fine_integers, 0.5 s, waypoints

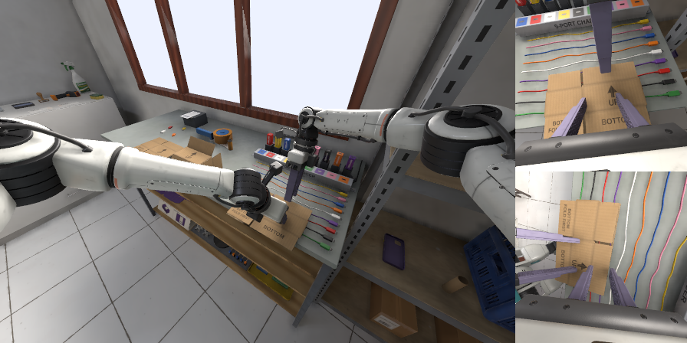R 560 -176 49, -21 18 -96, 73 -62 -28, 39. L 502 -101 26, 39 -33 -86, -65 -76 0, 70. Base. Head -7 38. Camera 155 -10 479, 78 -9 -61, -12 -99 0
55959,-17594,4866,-26112,-12150,1715,3918,50244,-10128,2562,26922,-9852,7334,6987,0,0,0,-1200,6613

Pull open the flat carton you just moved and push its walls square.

55951,-17745,3630,-26138,-12149,1676,3918,50285,-9828,2071,27041,-9843,7227,6991,1,6,2,-1198,6612
